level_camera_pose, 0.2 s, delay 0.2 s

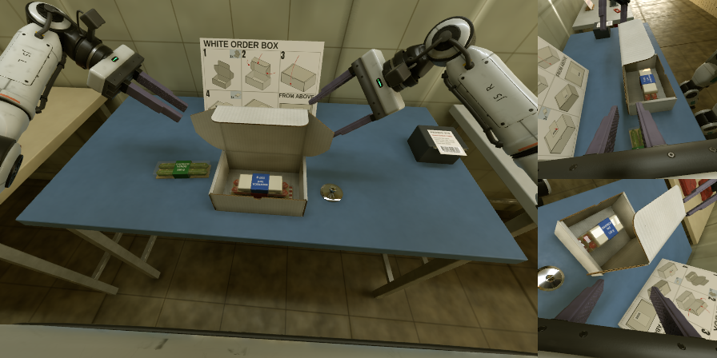R 139 326 456, -62 75 25, -43 -59 69, 89. L -226 309 463, 74 67 -6, -8 0 -100, 34. Base. Head 3 52. Camera 527, 0 78 62, 100 0 0
R535581364438575525457441569089 L443577366574567494492500400034 B500500500 E500500

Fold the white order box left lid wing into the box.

R534581364438574525457441569089 L449582365574567494492500400021
